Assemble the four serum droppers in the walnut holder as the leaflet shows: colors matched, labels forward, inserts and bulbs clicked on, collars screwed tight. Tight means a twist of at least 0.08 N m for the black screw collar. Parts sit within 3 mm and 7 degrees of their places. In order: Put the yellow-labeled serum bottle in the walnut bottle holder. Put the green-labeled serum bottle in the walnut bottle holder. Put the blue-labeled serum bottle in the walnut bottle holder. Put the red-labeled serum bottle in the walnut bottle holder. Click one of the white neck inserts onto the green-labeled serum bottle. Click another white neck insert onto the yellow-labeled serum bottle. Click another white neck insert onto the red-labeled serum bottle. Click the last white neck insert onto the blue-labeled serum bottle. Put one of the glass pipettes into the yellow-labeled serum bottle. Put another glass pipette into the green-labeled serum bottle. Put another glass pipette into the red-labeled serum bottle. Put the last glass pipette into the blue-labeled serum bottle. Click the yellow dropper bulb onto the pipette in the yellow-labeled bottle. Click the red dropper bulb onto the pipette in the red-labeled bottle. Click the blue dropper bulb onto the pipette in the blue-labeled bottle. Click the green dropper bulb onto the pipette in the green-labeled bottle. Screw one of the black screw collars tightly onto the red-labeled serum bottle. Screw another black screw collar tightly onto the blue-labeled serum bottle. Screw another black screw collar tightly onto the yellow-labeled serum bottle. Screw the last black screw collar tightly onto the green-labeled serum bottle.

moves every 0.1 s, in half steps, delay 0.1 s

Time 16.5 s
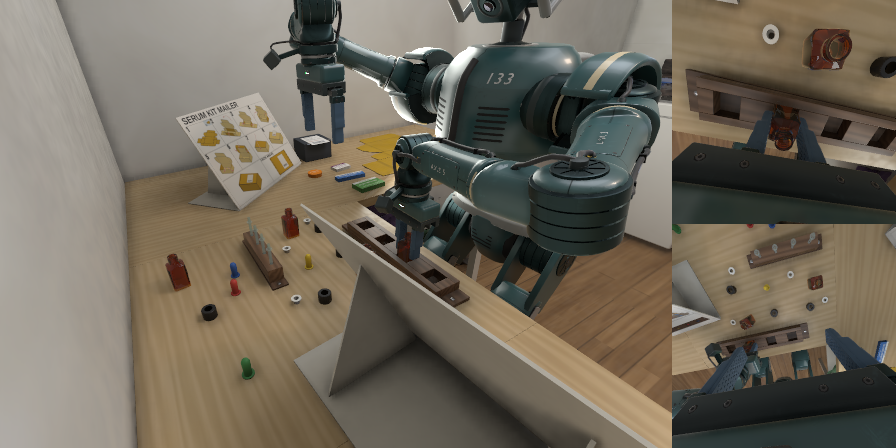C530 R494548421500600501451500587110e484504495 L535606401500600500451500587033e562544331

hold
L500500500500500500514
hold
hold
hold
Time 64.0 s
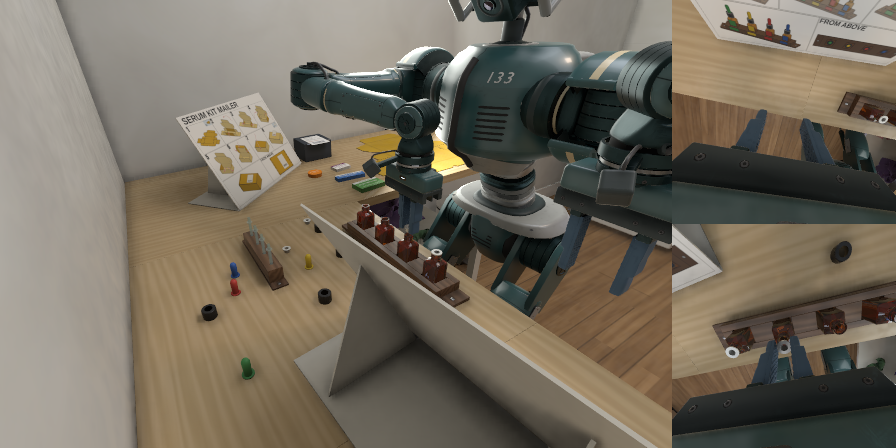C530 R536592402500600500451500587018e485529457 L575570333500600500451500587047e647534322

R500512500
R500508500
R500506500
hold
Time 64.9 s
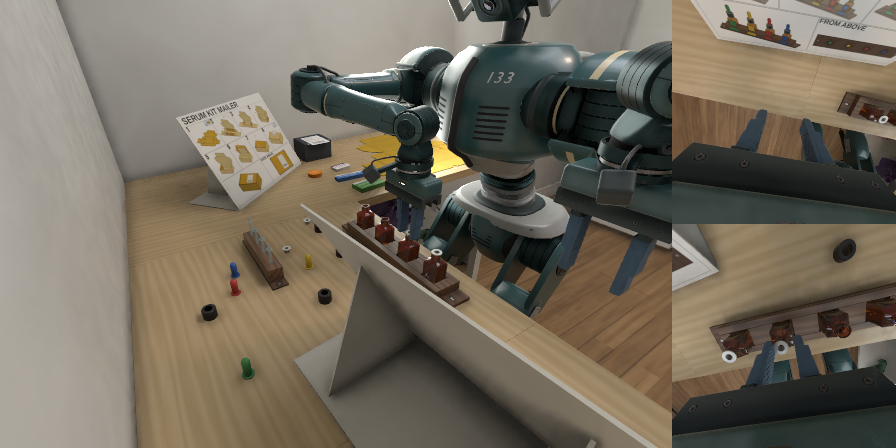C530 R535595401500600500451500587029e485531457 L575570333500600500451500587047e647534322

R500498500
R500492500
R500490500
R500490500
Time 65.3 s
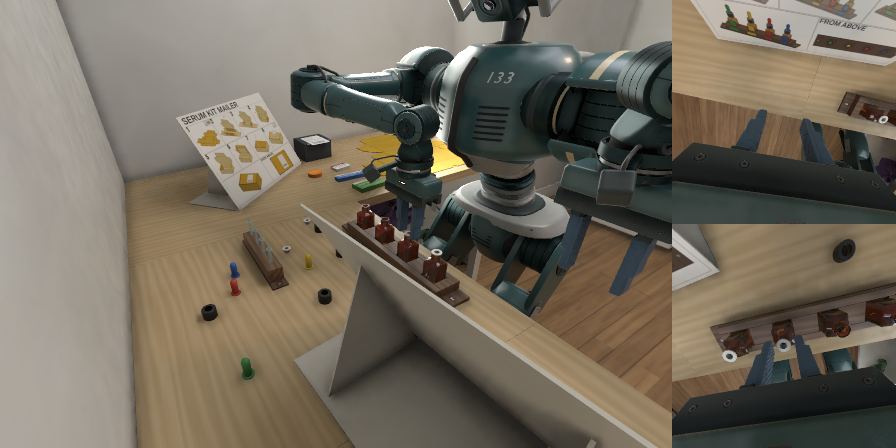C530 R535594401500600500451500587029e485530457 L575570333500600500451500587047e647534322

R500492500
hold
hold
R500500500500500500480
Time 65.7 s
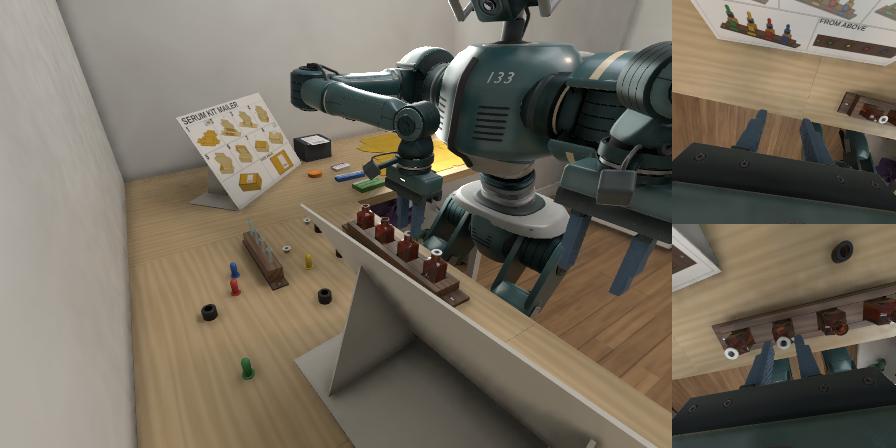C530 R536593401500600500451500587029e485530457 L575570333500600500451500587047e647534322

hold
hold
hold
hold
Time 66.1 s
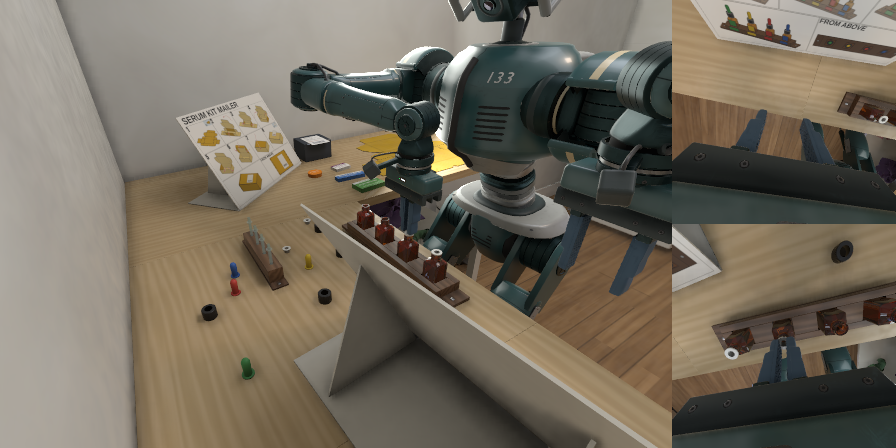C530 R536593401500600500451500587008e485530457 L575570333500600500451500587047e647534322

R500506500
R500512500
R500514500
R500516500
R500522500
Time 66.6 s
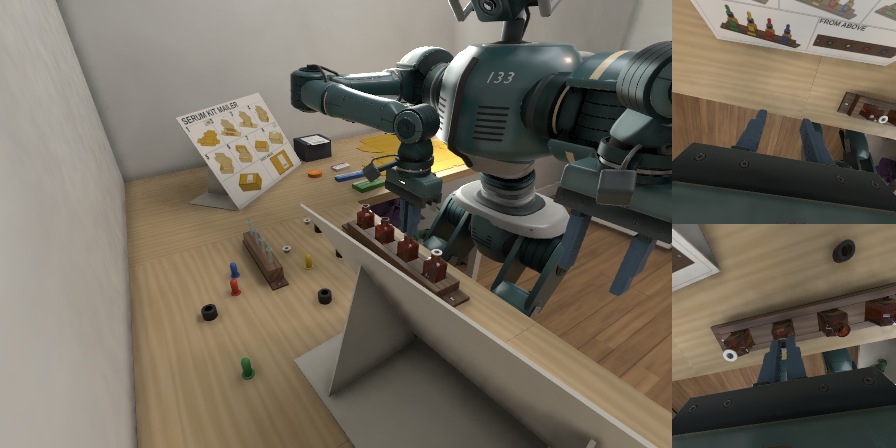C530 R536594401500600500451500587008e485530457 L575570333500600500451500587047e647534322

R500526500
R500526500
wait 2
R500514500
R500504500500500500517
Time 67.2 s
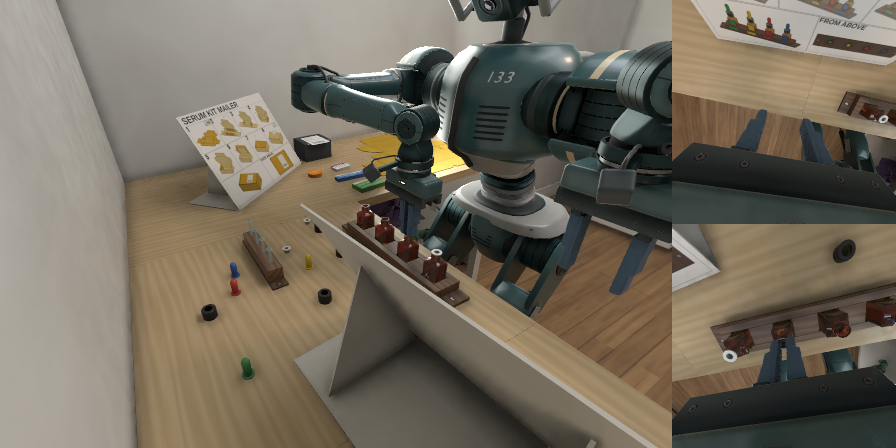C530 R535594401500600500451500587008e485531457 L575570333500600500451500587047e647534322

R500496500
R500492500
hold
R500500500
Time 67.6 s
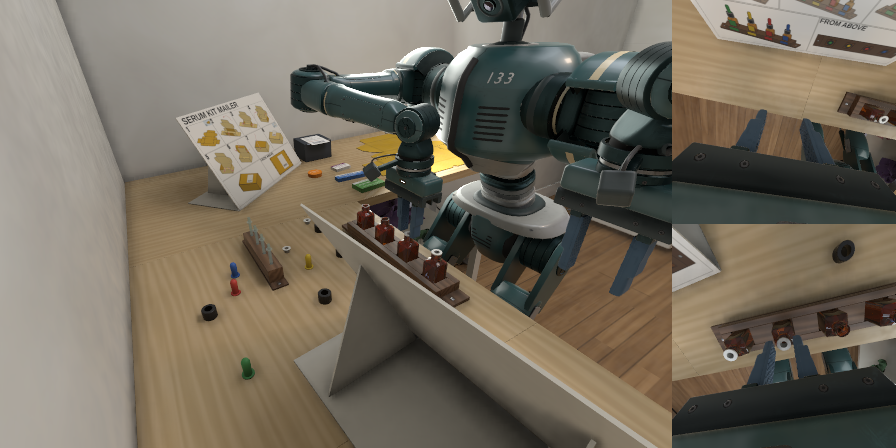C530 R536593401500600500451500587025e485530457 L575570332500600500451500587047e647534322

R500506500
R500508500
R500506500
R500504500
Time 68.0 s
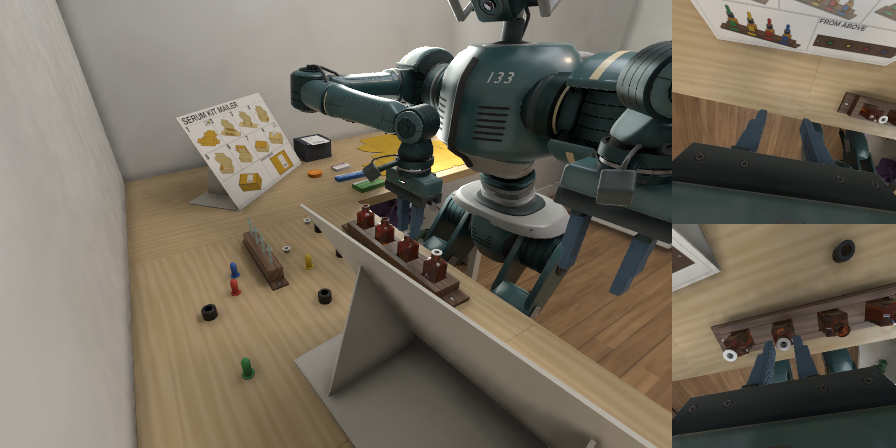C530 R536594401500600500451500587025e485530457 L575570333500600500451500587047e647534322

hold
R500502500
hold
hold
R500500500500500500489
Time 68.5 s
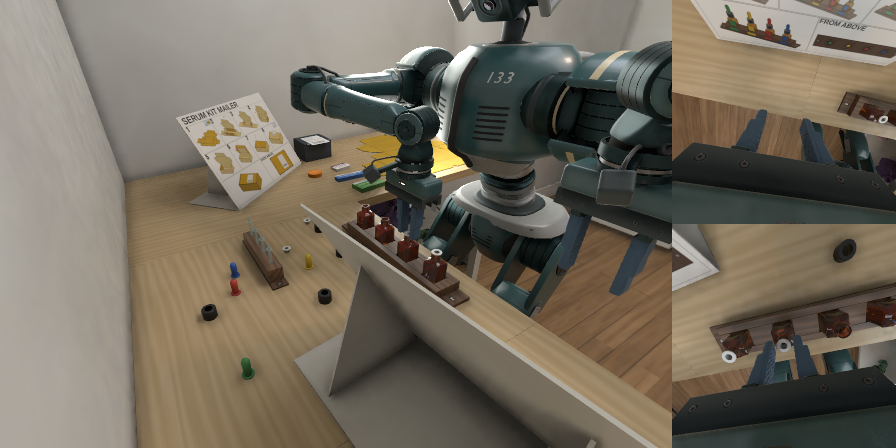C530 R535595402500600500451500587025e485531457 L575570333500600500451500587047e647534322

hold
hold
hold
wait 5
R500498500e500494500
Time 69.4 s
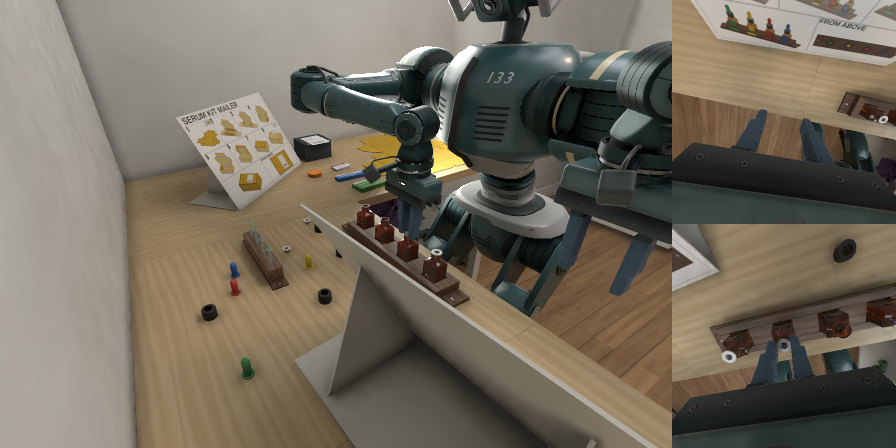C530 R535595402500600500451500587019e485531457 L575570333500600500451500587047e647534322

R500496500e500492500
R501492498e499492502
R501492498e499496502
Re499498502
